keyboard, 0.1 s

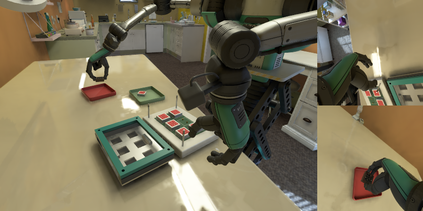R -276 276 793, 0 100 -1, -98 0 -19, 32, tips 15 24 124, 24 71 125, 6 71 125, -11 43 56, -22 42 51. L 100 256 297, -32 80 51, -67 -57 47, 48, tips 15 -15 124, 23 -78 125, 7 -79 125, -10 -40 66, -21 -39 59. Base. Camera 380, 0 47 88, 100 -1 0

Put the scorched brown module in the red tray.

R> a8 f11 w6 x15 L> a3 s12 k1 e2 j2
